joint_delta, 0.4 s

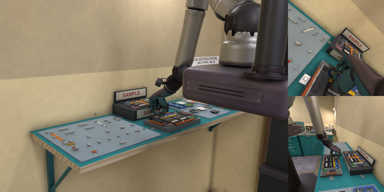R joints 31 58 8 113 -22 -26 -5, 495 -132 30, 0 0 -100, 100 -2 0, 1, tips 18 35 106, 18 59 108, 6 43 74, -10 40 66, -21 39 59. Torso joints 827. Base. Camera -255 677 355, 70 -68 -21, -69 -72 3

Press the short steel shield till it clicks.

R499508498495500497499499t500502499i500498499m500501500r500501500l500500500 B500500500
